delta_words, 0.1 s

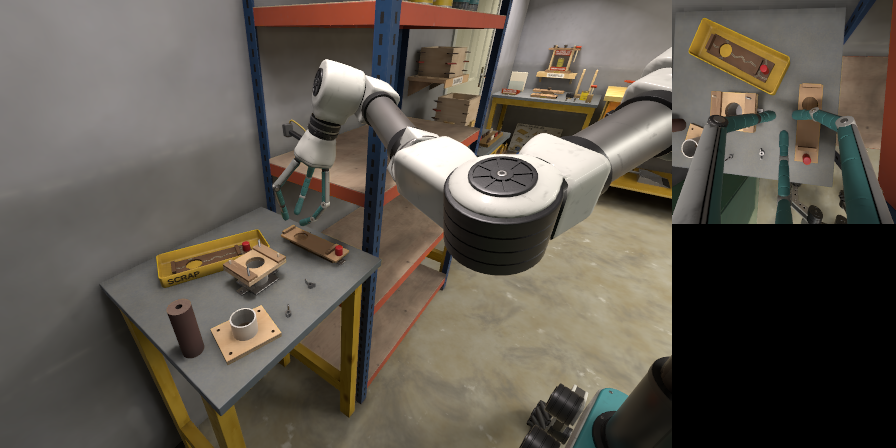R -90 358 634, -32 94 9, 87 25 43, 29, tips 0 -21 200, 18 10 200, -18 11 200. Base. Camera 476, 0 51 86, 100 0 0

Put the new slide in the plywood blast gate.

R right 71 down 3 near 10 tipaway 4 cw 9 tipright 1 close 1t500501500i500500500m501501500 B500500500
